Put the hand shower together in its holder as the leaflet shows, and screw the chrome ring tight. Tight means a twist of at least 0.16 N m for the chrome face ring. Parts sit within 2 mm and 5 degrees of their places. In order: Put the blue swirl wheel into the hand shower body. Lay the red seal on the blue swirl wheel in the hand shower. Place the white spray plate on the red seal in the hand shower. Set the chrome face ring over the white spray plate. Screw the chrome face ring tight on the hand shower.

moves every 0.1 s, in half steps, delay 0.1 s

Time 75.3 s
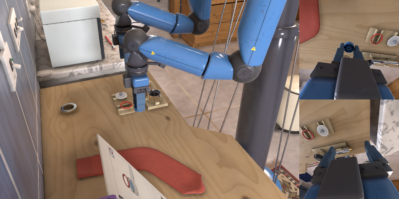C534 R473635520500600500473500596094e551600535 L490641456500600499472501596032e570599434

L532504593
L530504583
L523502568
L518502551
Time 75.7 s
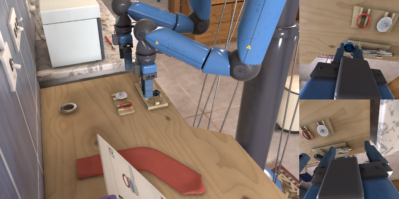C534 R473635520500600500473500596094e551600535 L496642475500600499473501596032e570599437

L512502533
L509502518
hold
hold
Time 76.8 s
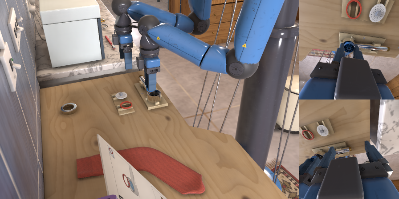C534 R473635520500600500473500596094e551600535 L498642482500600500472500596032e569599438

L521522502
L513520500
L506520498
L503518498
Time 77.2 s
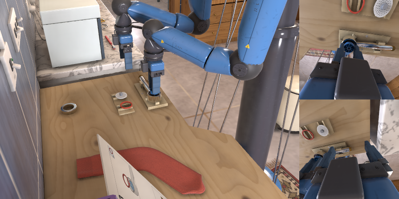C534 R473634520500600500473500596094e551600535 L502646483500600500473500596032e572599437

L502514499
L502508499500500500514
L503504498501500502511
L503502498
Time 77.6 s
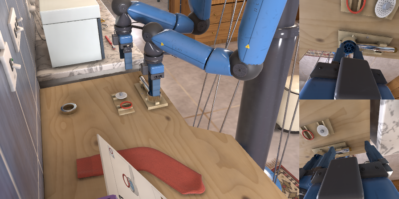C534 R473635520500600500473500596094e551600535 L502648483500600500473500596032e572599436

hold
hold
hold
hold
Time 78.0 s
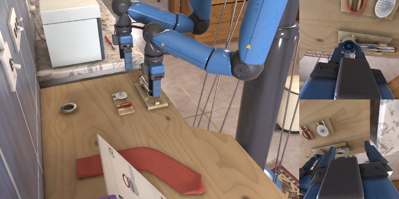C534 R473635520500600500473500596094e551600535 L502648483500600500472500596043e572599436

hold
L503480498
L504462489
L506462458
R502502493500500500460 L510474423
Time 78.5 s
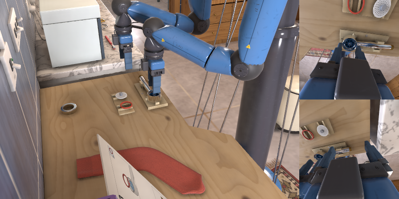C534 R473635520500600500473500596094e551600535 L502642481499600501473499596043e572599436

R505504474500500500460 L512486403
R504506449500500500460 L515496396
R504510422 L514500395
R507514402500500500460 L512500393
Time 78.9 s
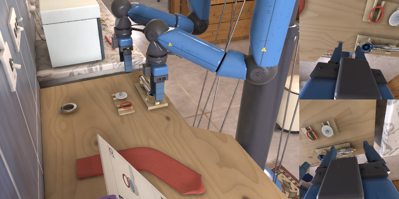C534 R474636510500600500473500596073e549600534 L505639458499600501473499596043e583600430

R505514394500500500460 L511500392497500500500
R506514391500500500460 L511500394
R505514394498500501460 L512500396
R506518401497500500471 L512500399
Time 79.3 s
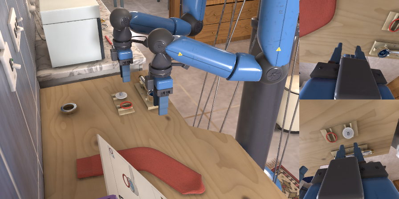C534 R474638490500600501473499596022e543599530 L506638439500600501473499596043e588599430

R506528421 L510500420
R504538442 L506500448
R503538468 L504502472
R502530486
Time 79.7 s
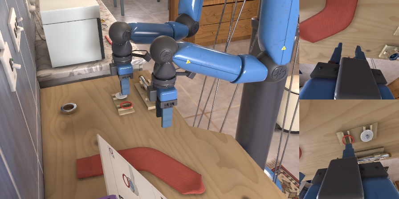C534 R475646474500600500473500596000e538598523 L508638424500600500473499596043e589599432

R502518496
hold
hold
hold
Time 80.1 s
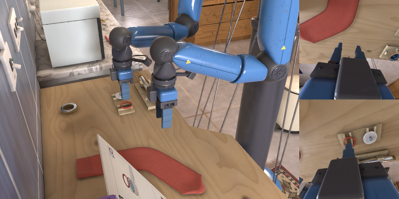C534 R475648474500600500473500596000e538598523 L508638424500600500473500596043e589599432

R502502499
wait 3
L502502496
hold
R505502496 L501504494
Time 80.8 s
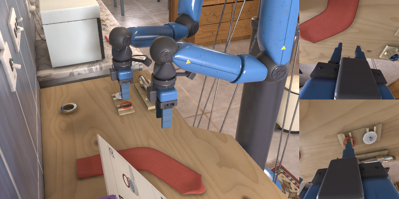C534 R475648474500600499473501596000e538598524 L508638424500600500473500596043e589599432

hold
L502502496
R502500496
hold
R503504498
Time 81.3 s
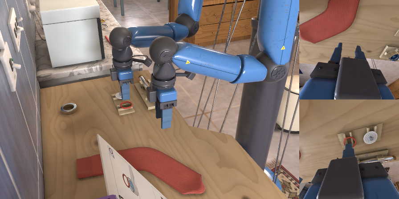C534 R475648474500600499473501596000e538598523 L508638424500600500473500596043e588599432

R503520500501500502500
R501534502
R500534500
R502528499
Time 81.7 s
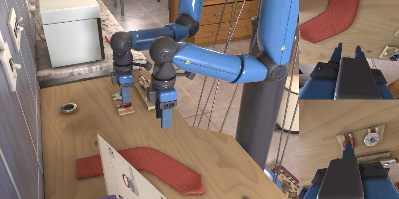C534 R475653474500600500473500596000e539598524 L508638424500600500472500596043e588599432

R502520499
R503510498500500500514
R503504498500500500510
hold
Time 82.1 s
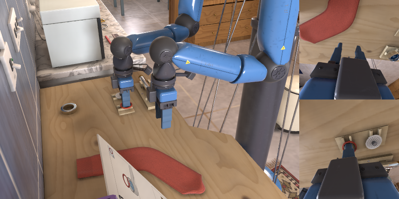C534 R475656474500600500473500596000e539598524 L508638424500600500473500596043e588599432

hold
hold
hold
hold
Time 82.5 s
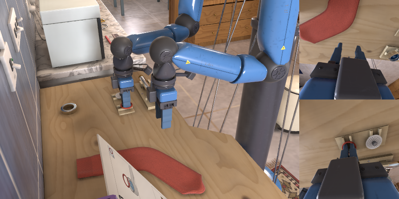C534 R475656474500600500473500596008e539598524 L508638424500600500472500596043e588599432

hold
R502480499
R504456499
R522438503
R543434510
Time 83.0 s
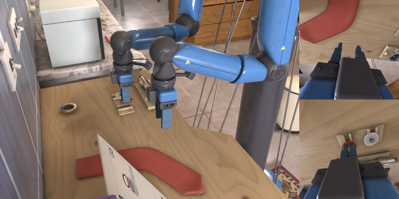C534 R476650475500600500473500596008e539598524 L508638424500600500473500596043e588599432

R566456518
R584482522
R580498523
R564502519502500499500
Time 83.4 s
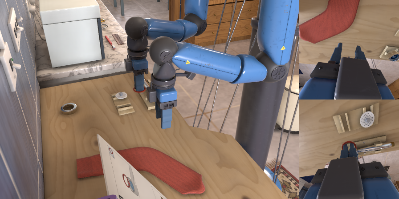C534 R492641480499600500473500596008e549600533 L508638424500600500473500596043e588599432

R546504511
R528504504
R516502501
hold
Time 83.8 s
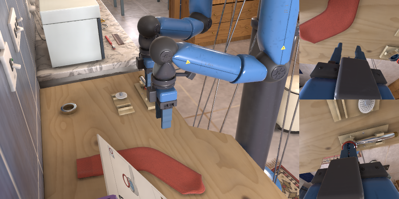C534 R498641482500600500473500596008e553600538 L508638424500600500472500596043e588599432

hold
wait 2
R513516500
R521530504
R520532503
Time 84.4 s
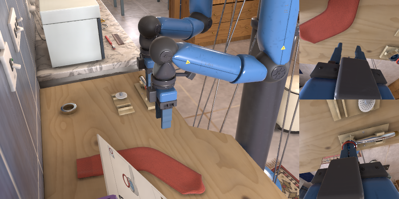C534 R500644482500600500473500596008e555599539 L508638424500600500473500596043e588599432

R513526500
R507522500
R503520498
R503514498
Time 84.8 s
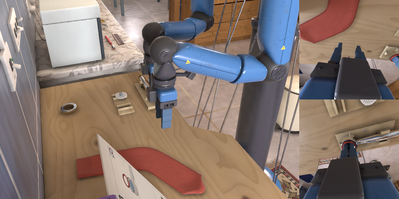C534 R502648483500600500473500596008e556599541 L508638424500600500473500596043e588599432

R503508498
hold
R503502498500500500495
hold
hold
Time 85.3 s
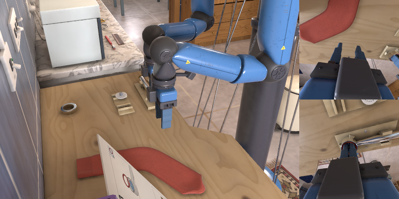C534 R502650483500600500473500596008e556599541 L508638424500600500472500596043e588599432

hold
hold
hold
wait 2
R502484496
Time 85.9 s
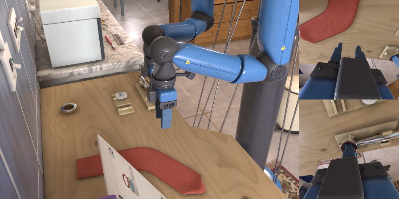C534 R502650483500600500473500596000e556599541 L508638424500600500473500596043e588599432

R496466498
R472462506
R444468512500500500528
R425482516
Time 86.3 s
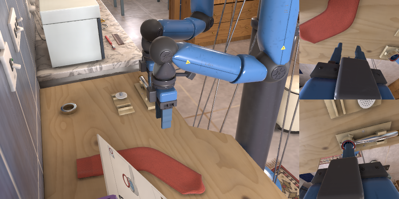C534 R497643484500600500473500596000e553600537 L508638424500600500473500596043e588599432

R414496519
R413500520
R419502518
R434512515
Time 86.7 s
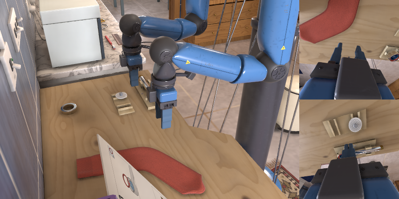C534 R480642488501600500473501596009e547600532 L508638424500600500472500596043e588599432

R451524512
R475528506
R493524500
R502514499
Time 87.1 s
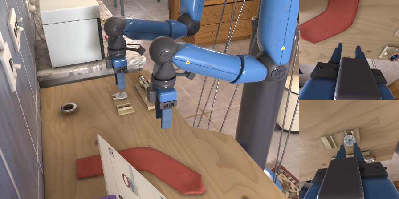C534 R469646491500600500473500596028e540599528 L508638424500600500473500596043e588599432

hold
hold
hold
hold
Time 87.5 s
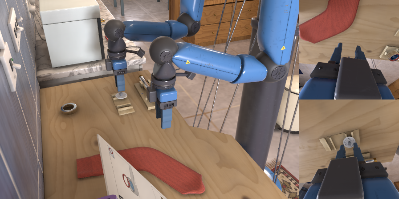C534 R469647491500600500473500596028e540599529 L508638424500600500473500596043e588599432

R503516498
R503532498
R503536498
R502528499
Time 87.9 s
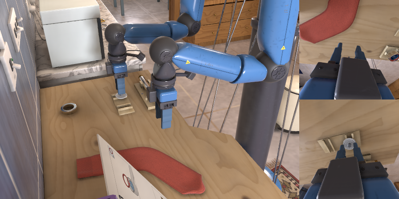C534 R469652491500600500473500596028e541599529 L508638424500600500473500596043e588599432

R502518499
R503510498
hold
hold
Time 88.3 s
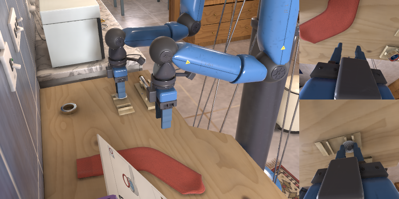C534 R469655491500600500473500596028e541599529 L508638424500600500473500596043e588599432

R503500498501500502472
hold
hold
R502500499
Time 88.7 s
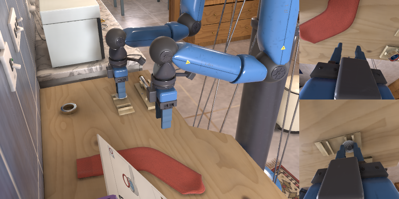C534 R469655491499600500473500596027e541599529 L508638424500600500473500596043e588599432

hold
hold
hold
hold
R503476498
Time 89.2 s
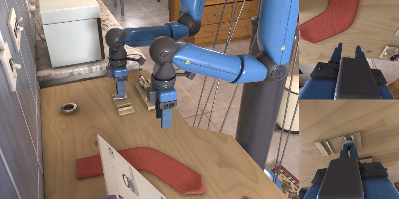C534 R469655492500600500473500596011e541599529 L508638424500600500473500596043e588599432

R509452496
R535442486
R563444478
R586464468
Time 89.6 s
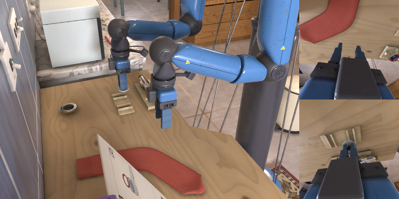C534 R475643489499600500473499596011e544599530 L508638424500600500472500596043e588599432

R596490465
R589502468
R572504473
R553504480
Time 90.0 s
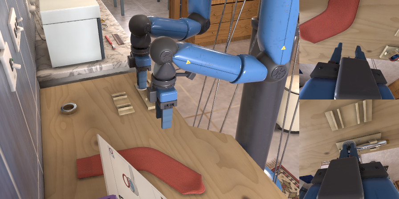C534 R492641484499600501473499596011e551600535 L508638424500600500472500596043e588599432

R535502486
R518502491
hold
hold
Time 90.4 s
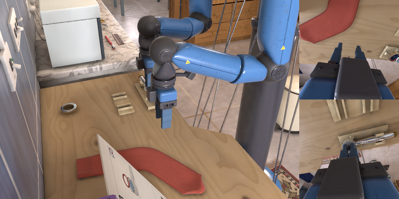C534 R498641482500600500473500596011e553600537 L508638424500600500473500596043e588599432

hold
R503502498
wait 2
R513510500
R522518503
R522520503
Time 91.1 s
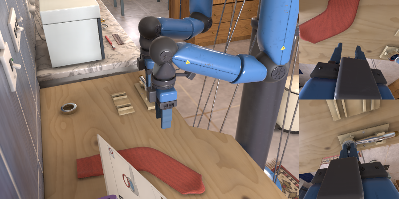C534 R499643482500600500473499596011e554600538 L508638424500600500473500596043e588599432

R518520501
R510518500
R504516499
R503512498
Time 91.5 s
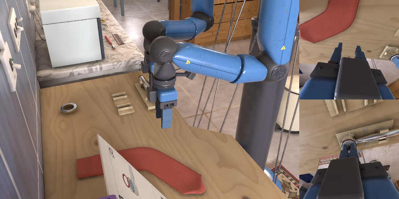C534 R502647483500600500473500596011e556599541 L508638424500600500473500596043e588599432

R502508496500500500514
R502504496500500500510
R503502498
hold
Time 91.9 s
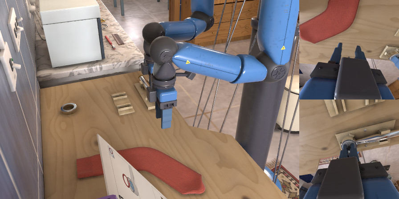C534 R502648483500600500473500596015e556599541 L508638424500600500473500596043e588599432

hold
hold
hold
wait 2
R500482497
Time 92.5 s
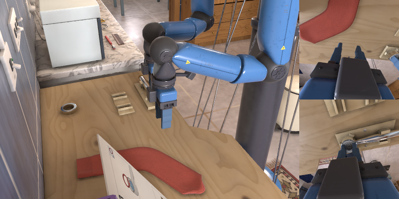C534 R502648483500600500473500596021e556599541 L508638424500600500472500596043e588599432

R492464496
R460470490
R426484485500500500540
R408494484502500499540
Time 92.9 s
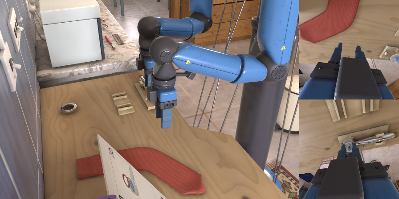C534 R495642482500600500473500596021e553600538 L508638424500600500472500596043e588599432

R404500485502500499540
R402502486501500502540
R403500488500500503540
R405500486501500502538
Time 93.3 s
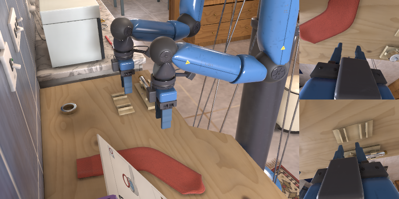C534 R471642479500600500472500596053e537598524 L508638424500600500472500596043e588599432

R404500485
R404500485
R404500485498500501500
R404500485
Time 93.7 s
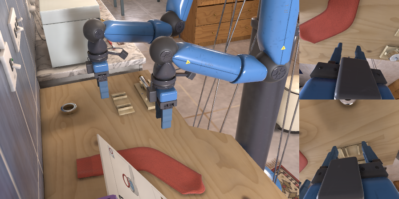C534 R452642477501600501472499596076e524594517 L508638424500600500473500596043e589599432

R406498485
R409498486
R415502486
R432514489
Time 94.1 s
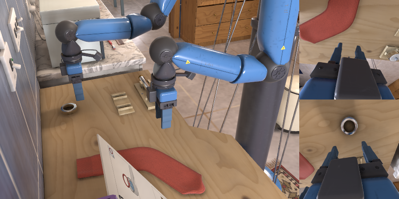C534 R431642474501600500472500596076e506584509 L508638424500600500473500596043e589599432

R450524490
R477528492
R495524496
R504514499
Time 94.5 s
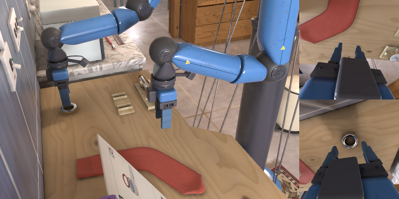C534 R421648472501600500472500596076e494573505 L508638424500600500473500596043e589599432

hold
hold
hold
hold
R506512501
